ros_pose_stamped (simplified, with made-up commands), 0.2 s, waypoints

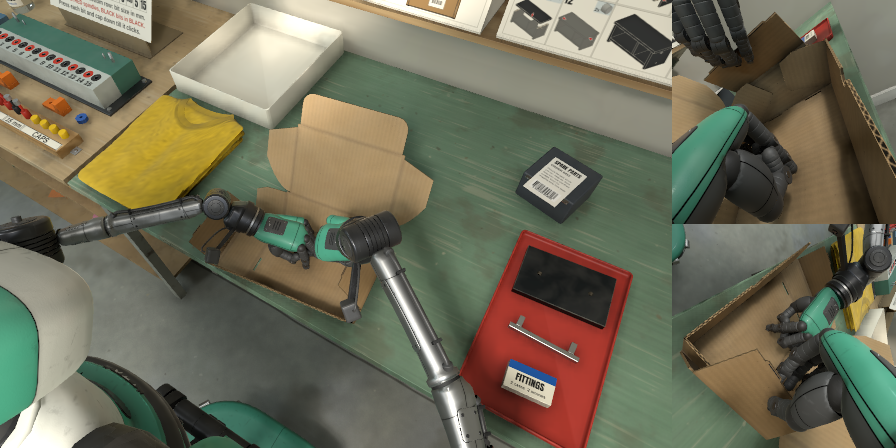R 481 -103 129, 46 -15 -88, -16 95 -25, 12, tips 15 31 125, 21 57 125, 4 59 125, -13 59 122, -27 59 109. L 476 7 15, 9 -35 -93, -27 89 -36, 0, tips 21 -44 80, 18 -43 122, 6 -44 74, -10 -40 66, -23 -38 59. Base. Camera 141 -317 838, 45 33 -83, 51 -86 -6
right_pose: {position: {x: 0.4812, y: -0.1028, z: 0.1294}, orientation: {x: -0.110, y: 0.962, z: -0.106, w: 0.226}}
right_gripper: {position: 0.0123}
right_thumb: {thumb_x: 0.0148, thumb_y: 0.0308, thumb_z: 0.1247}
right_index: {index_x: 0.0211, index_y: 0.0573, index_z: 0.1253}
right_middle: {middle_x: 0.0042, middle_y: 0.0590, middle_z: 0.1245}
right_ring: {ring_x: -0.0128, ring_y: 0.0589, ring_z: 0.1219}
right_little: {little_x: -0.0272, little_y: 0.0595, little_z: 0.1094}
left_pose: {position: {x: 0.4759, y: 0.0070, z: 0.0148}, orientation: {x: -0.144, y: 0.973, z: -0.181, w: 0.021}}
left_gripper: {position: 0.0000}
left_thumb: {thumb_x: 0.0214, thumb_y: -0.0445, thumb_z: 0.0802}
left_index: {index_x: 0.0181, index_y: -0.0426, index_z: 0.1224}
left_middle: {middle_x: 0.0058, middle_y: -0.0440, middle_z: 0.0743}
left_ring: {ring_x: -0.0098, ring_y: -0.0400, ring_z: 0.0663}
left_little: {little_x: -0.0225, little_y: -0.0384, little_z: 0.0593}
base: {forward: 0.0000, left: 0.0000, turn_left: 0.000}

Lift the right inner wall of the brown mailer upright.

right_pose: {position: {x: 0.4826, y: -0.1023, z: 0.1293}, orientation: {x: -0.110, y: 0.962, z: -0.106, w: 0.225}}
right_gripper: {position: 0.0170}
right_thumb: {thumb_x: 0.0149, thumb_y: 0.0293, thumb_z: 0.1245}
right_index: {index_x: 0.0211, index_y: 0.0623, index_z: 0.1253}
right_middle: {middle_x: 0.0042, middle_y: 0.0606, middle_z: 0.1248}
right_ring: {ring_x: -0.0128, ring_y: 0.0617, ring_z: 0.1218}
right_little: {little_x: -0.0272, little_y: 0.0635, little_z: 0.1094}
left_pose: {position: {x: 0.4757, y: 0.0112, z: 0.0033}, orientation: {x: -0.138, y: 0.975, z: -0.175, w: 0.019}}
left_thumb: {thumb_x: 0.0207, thumb_y: -0.0444, thumb_z: 0.0805}
left_index: {index_x: 0.0199, index_y: -0.0347, index_z: 0.1186}
left_middle: {middle_x: 0.0062, middle_y: -0.0438, middle_z: 0.0746}
left_little: {little_x: -0.0224, little_y: -0.0384, little_z: 0.0602}
base: {forward: -0.0001, left: 0.0002, turn_left: 0.000}
